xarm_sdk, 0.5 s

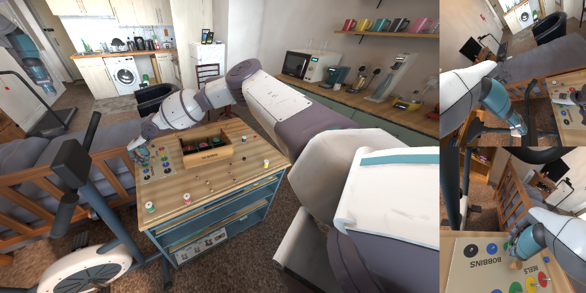R 868 -189 49, 0 0 -100, 79 61 0, 11, tips 21 41 153, 34 73 155, 9 73 154. L 832 -41 491, 0 0 -100, -100 0 0, 119, tips 22 14 152, 30 -130 154, 6 -130 154. Camera 179 -62 622, 52 -56 -64, -73 -68 0
right.set_servo_cartesian([868.4, -188.5, 48.6, 180.0, 0.3, 127.5])
right.set_gripper_position(80)
right.move_thumb(21.2, 41.5, 153.3)
right.move_index(33.8, 72.8, 155.1)
right.move_middle(9.4, 73.3, 154.4)
left.set_servo_cartesian([831.7, -40.8, 491.1, -179.8, 0.0, -89.9])
left.set_gripper_position(850)
left.move_thumb(21.5, 13.5, 151.9)
left.move_index(29.9, -129.6, 153.6)
left.move_middle(5.8, -130.1, 154.5)

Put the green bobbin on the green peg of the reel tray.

right.set_servo_cartesian([867.9, -188.6, 38.0, 179.9, 0.3, 127.5])
right.set_gripper_position(0)
right.move_thumb(22.2, 48.3, 151.6)
right.move_index(33.7, 69.3, 154.0)
right.move_middle(9.1, 70.9, 153.4)
left.set_servo_cartesian([831.6, -41.2, 491.2, -179.8, 0.0, -89.9])
